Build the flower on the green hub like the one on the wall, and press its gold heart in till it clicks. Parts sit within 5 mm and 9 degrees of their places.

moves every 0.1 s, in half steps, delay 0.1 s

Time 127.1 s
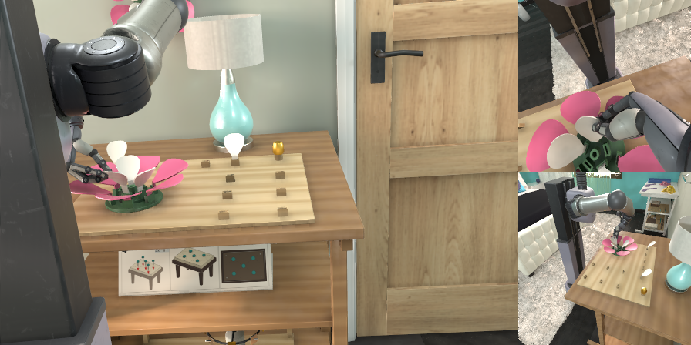C520 R415584493581558494451562439000t513532605i517544606m503544605r489539602e454507494

hold
hold
hold
R501502484
hold
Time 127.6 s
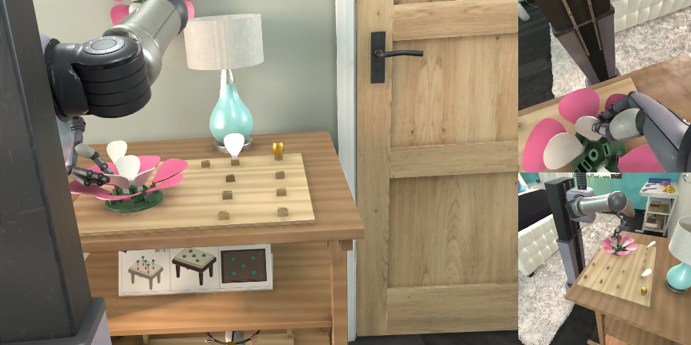C520 R415586494581558494451562439000t513532605i517544606m503544605r489540602e454507495

hold
Rt500505498i500498499m500498499
Rt500501500i500501500m500499500
Rt500499500i500502501m500502500r500502500
Rt500498500i500504501m500503500r500504500
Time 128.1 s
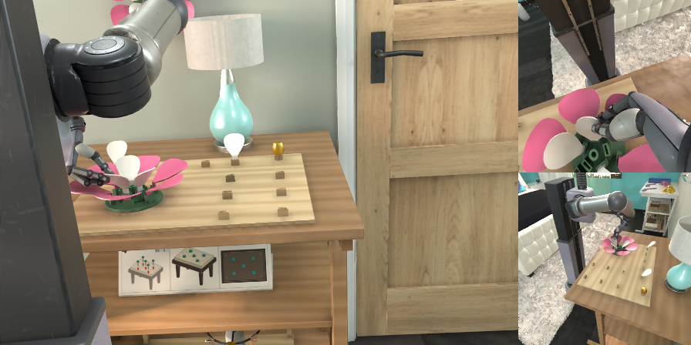C520 R415586494581558494451562439001t513530605i517543606m503544605r489539602e454507495

Rt500497500i500505501m500505500r500505500
Rt500493499i499512500m500508500r500513500
Rt500495499i500510499r500509500
Rt500497500i500506499r500509500
Ri501501499m500502500
